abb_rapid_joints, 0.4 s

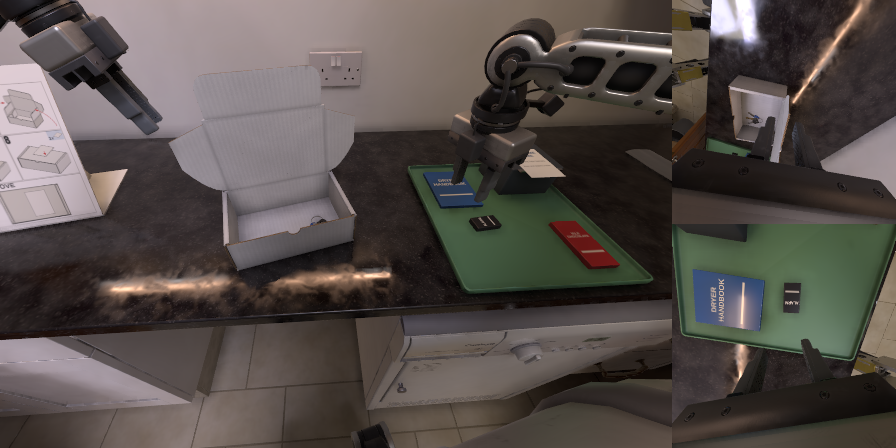R joints 114 69 -110 108 -87 93 -62, 411 -357 112, 2 -12 -99, -99 -17 0, 47. L joints 117 28 -110 60 -51 86 -58, 558 153 231, 2 -32 -95, 100 4 0, 25. Torso joints 420. Base. Head -15 46. Camera 118 -21 394, 67 -18 -72, -26 -96 0
T_ROB_R: MoveAbsJ [113.8,68.7,-110.0,108.0,-87.4,92.9,-62.2], vmax, fine, tool0;
T_ROB_R: g_MoveTo 47.4;
T_ROB_L: MoveAbsJ [116.6,27.6,-109.7,59.7,-50.6,86.0,-57.9], vmax, fine, tool0;
T_ROB_L: g_MoveTo 25.4;
Set_torso [419.8];
Set_base [0.0,0.0,0.0];
Set_head [-15.3,45.9];

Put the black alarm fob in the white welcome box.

T_ROB_R: MoveAbsJ [114.1,74.3,-110.0,106.9,-89.8,96.1,-55.0], vmax, fine, tool0;
T_ROB_L: MoveAbsJ [116.6,27.7,-109.8,59.6,-50.6,86.0,-58.0], vmax, fine, tool0;
Set_head [-15.2,45.8];
